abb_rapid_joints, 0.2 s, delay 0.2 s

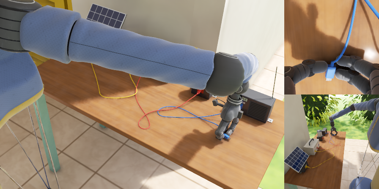R joints 71 61 -97 74 -73 0 104, 686 -654 6, -15 1 -99, 99 -1 -15, 15, tips 0 -20 158, 15 18 160, -15 18 160. Torso joints 852. Base. Camera -352 -986 1068, 62 47 -63, 61 -79 2
MoveAbsJ [70.7,60.9,-97.1,73.7,-72.8,-0.4,103.9], vmax, fine, tool0;
g_MoveTo 15.2;
Set_thumb [0.0,-19.6,158.5];
Set_index [15.2,18.1,159.9];
Set_middle [-15.2,18.1,159.8];
Set_torso [852.2];
Set_base [0.0,0.0,0.0];

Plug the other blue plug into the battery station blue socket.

g_MoveTo 13.3;
Set_thumb [0.0,-17.7,158.0];
Set_index [15.2,17.1,159.9];
Set_middle [-15.2,18.0,160.0];
